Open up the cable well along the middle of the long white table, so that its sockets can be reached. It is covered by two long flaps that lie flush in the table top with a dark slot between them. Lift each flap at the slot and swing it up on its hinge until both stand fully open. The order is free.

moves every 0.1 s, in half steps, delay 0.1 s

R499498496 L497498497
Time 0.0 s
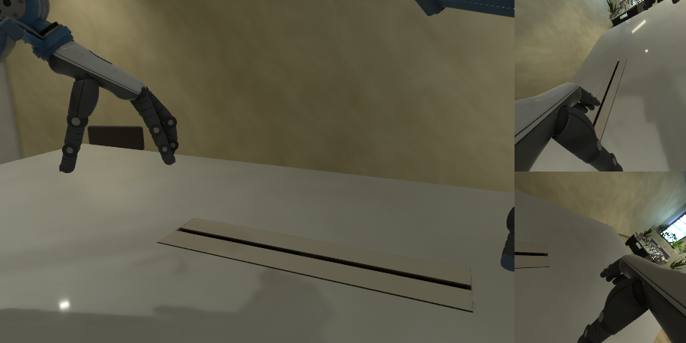C517 R570539335500600500593500536136t521485675i530648677m506649678r482650673l460647646e536467209 L439543421499600500406499465136t521515675i530352677m506351678r482350673l460353646e329553395

Lt510495502i500495498m500499500
Lt552463501i502479490m500487498r500495499l500499499
L500496497t581420481i505460476m500467494r498483494l496494496
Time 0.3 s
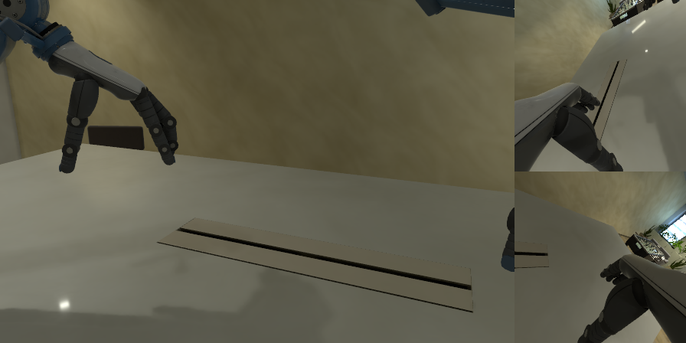C517 R570539335499600500593500536136t521485675i530648677m506649678r482650673l460647646e536468209 L439543421499600499406499465136t524515676i530351677m506351678r482350673l460353646e329553395

Lt570385452i507452466m500451483r495459479l491486490
Lt513379434i506466473m501450471r494454471l485474478
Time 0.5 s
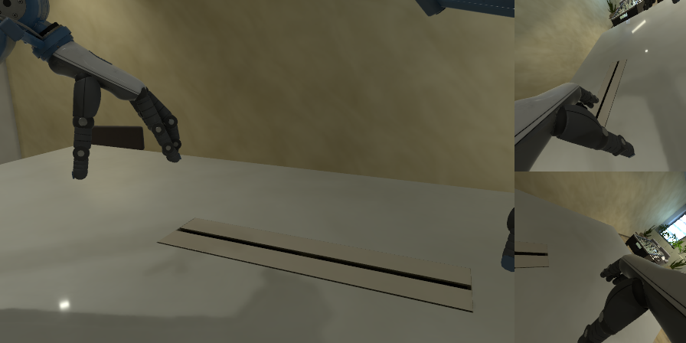C517 R570539335499600500593500536136t521485675i530648677m506649678r482650673l460647646e536468209 L439543421499600499406499465124t575480675i532334669m506335676r482343671l460354646e329553395

Lt475414448m501474482r496473481l487477479
Lt473460475i501494493m500486487r498486487l492486486
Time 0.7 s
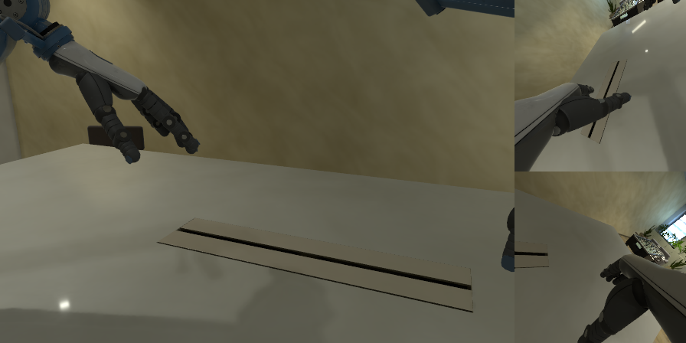C517 R570539335499600500593500536136t521485675i530648677m506649678r482650673l460647646e536468209 L439543421499600499406499465073t612396632i536305648m506299661r478310653l452342639e329553395

Lt486489495i501495494m500496496r499493493
Lt496506510i502506505m500537523r500511509l499502501
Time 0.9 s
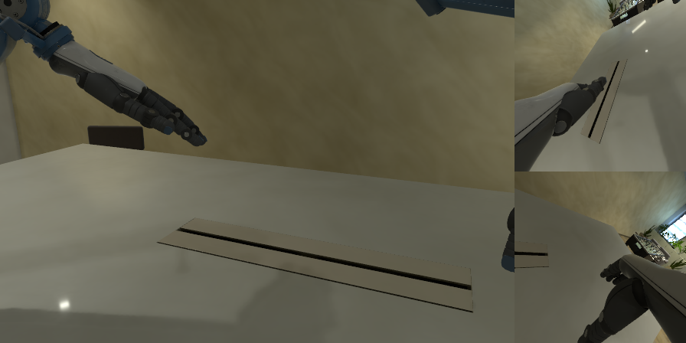C517 R570539335499600500593500536136t521485675i530648677m506649678r482650673l460647646e536468209 L439543421499600499406499465039t586357608i537303646m506289651r476300645l446331628e329553395

Lt489516519i503525518m501618521r504584531l503536520
Lt478525522i504527519m501650463r509641493l516595509
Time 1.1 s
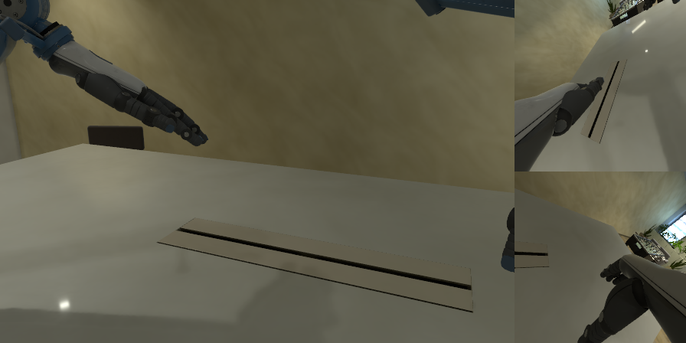C517 R570539335499600500593500536136t521485675i530648677m506649678r482650673l460647646e536468209 L439543421499600499406499465036t583357611i538305648m506294656r476298643l445331628e329553395

Lt468524515i502530517m501607420r509625432l523610460
Lt475517509i501515507m501537426r506561415l516573434
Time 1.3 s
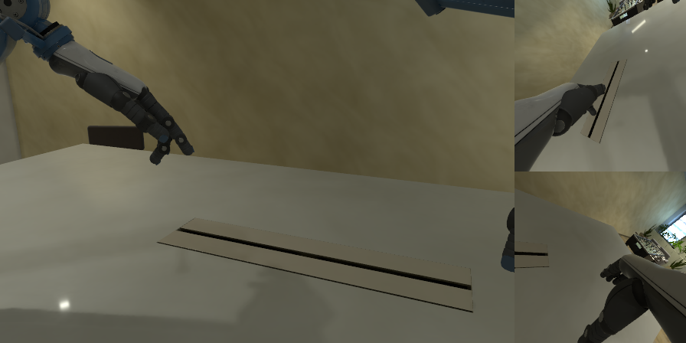C517 R570539335499600500593500536136t521485675i530648677m506649678r482650673l460647646e536468209 L439543421499600499406499465000t571371627i540325663m507407667r480386670l452376650e329553395

Lt487508502i500511505l510521448
Lt496504501m500499490l504499478
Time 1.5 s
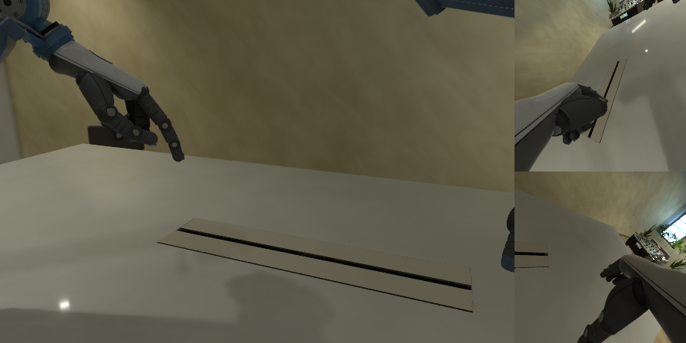C517 R570539335499600500593500536136t521485675i530648677m506649678r482650673l460647646e536468209 L439543421499600499406499465000t550385634i541340671m507444601r486448599l466448601e329553395

Lt500502501r500499496l501498491
L513502499500496500500t500502500l500498496
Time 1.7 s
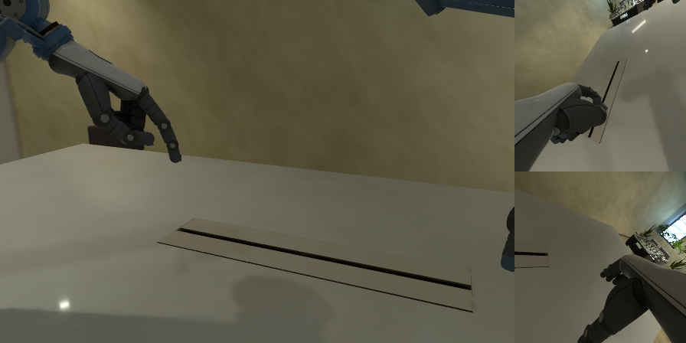C517 R570539335499600500593500536136t521485675i530648677m506649678r482650673l460647646e536468209 L439543421499600499406499465000t546388634i541343672m508443592r486447585l469448581e329553395

L534510500500490500500t499501500l500499498
L559520503499482501500t500501499
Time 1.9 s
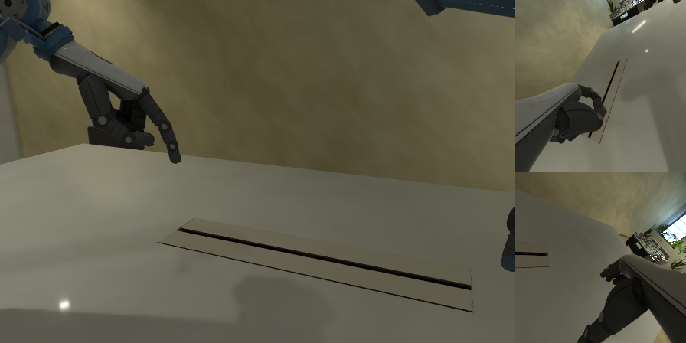C517 R570539335499600500593500536136t521485675i530648677m506649678r482650673l460647646e536468209 L440543421499600499407499464000t547389635i541344672m508443591r486446584l469447578e329553396

L582530506497476503500
L593536506499474501500
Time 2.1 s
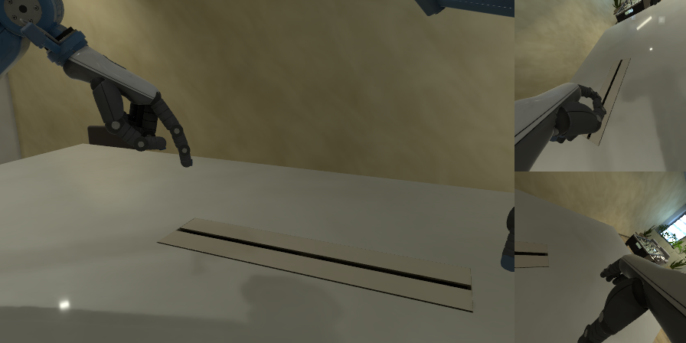C517 R570539335500600500593500536136t521485675i530648677m506649678r482650673l460647646e536468209 L446546422498600498409498458000t546389634i541344672m507443591r486446584l469447578e332550399

L596538506500474500500
L589536504500474500500
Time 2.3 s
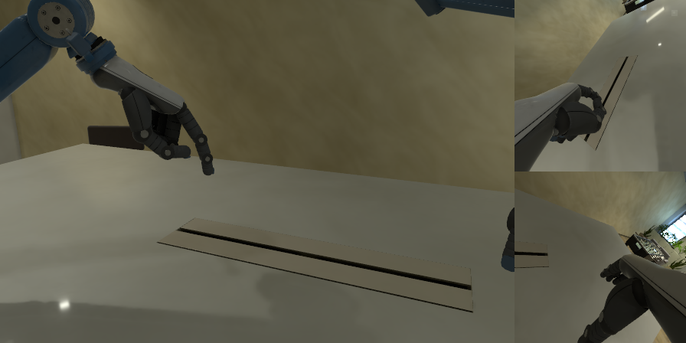C517 R570539335500600500593500536136t521485675i530648677m506649678r482650673l460647646e536468209 L456550423496600497414495450000t547389634i541344672m507443591r486446584l469447578e337545405

L579532503500476497500e557468537
L571532503500478497500e554476528
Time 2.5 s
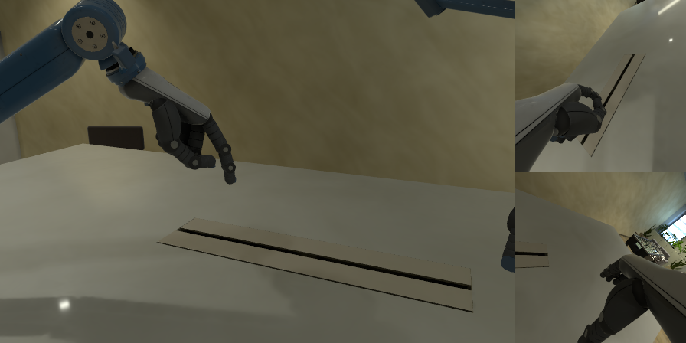C517 R570539335499600500593500536136t521485675i530648677m506649678r482650673l460647646e536467209 L468556424494600495421492440000t547390634i541344672m507443591r486446584l469447578e346538412

L569536504500478497500
L569538504500478497500
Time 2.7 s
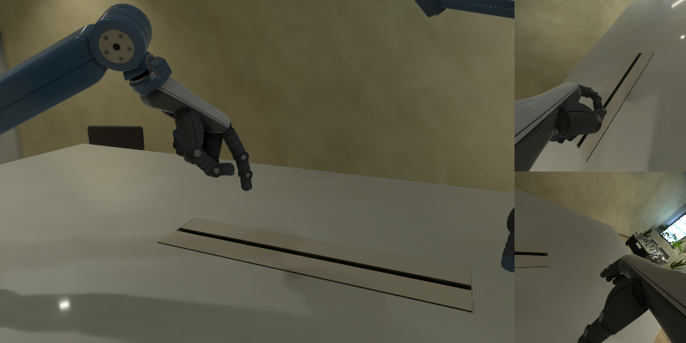C517 R570539335499600500593500536136t521485675i530648677m506649678r482650673l460647646e536467209 L473558424494600494424492435000t547390634i541344672m507443591r486446584l469447578e349536414

L574546503500476497500
L581552504499474499500e591540492
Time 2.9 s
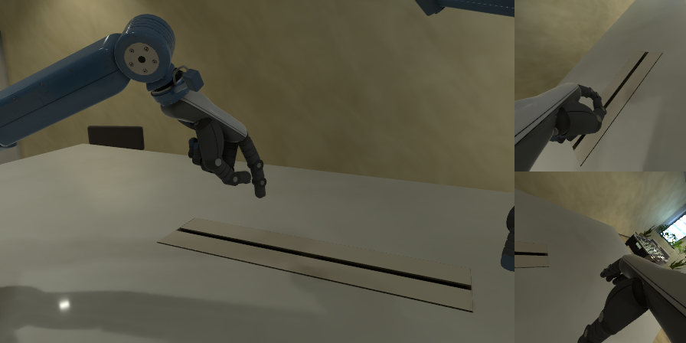C517 R570539335500600500593500536136t521485675i530648677m506649678r482650673l460647646e536467209 L481563425494600493430491429000t547390634i541344672m507443591r486446584l469447578e357538415

L581562504499474499500
R497496497 L576566506500472500500
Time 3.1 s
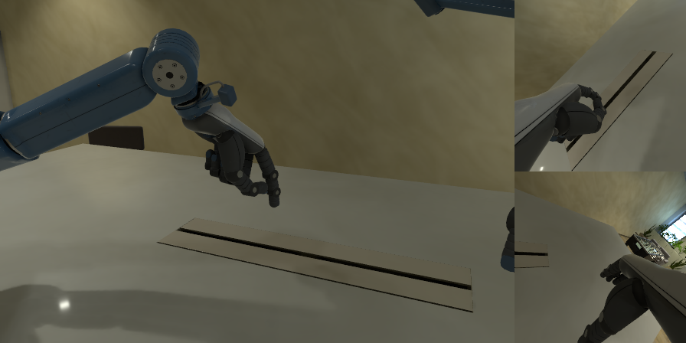C517 R570539335500600500593500536136t521485675i530648677m506649678r482650673l460647646e536467209 L489569426494599491437490423000t547390634i541344672m507443591r486446584l469447578e367542414

L565568500500474500500
R497496497 L551562500501478499500
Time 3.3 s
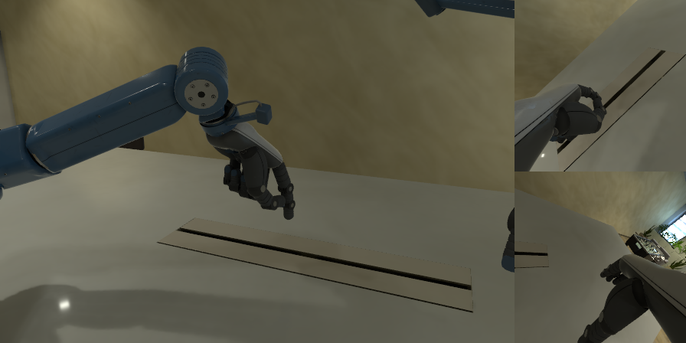C517 R570539335499600500593500536136t521485675i530648677m506649678r482650673l460647646e536467209 L497576427494599490445488417000t547390634i541344672m507443591r486446584l469447578e376547411

L535552499503482500500
L524540499503486500500
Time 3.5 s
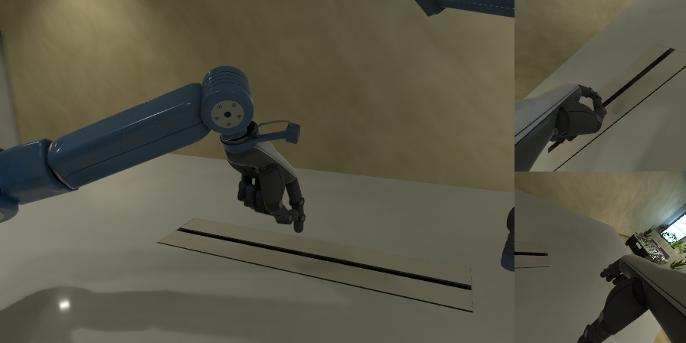C517 R570539335499600500593500536136t521485675i530648677m506649678r482650673l460647646e536467209 L504585427494599488454487412000t547390634i541344672m507443591r486446584l469447578e385553407

L513524499501490499500
L504510499
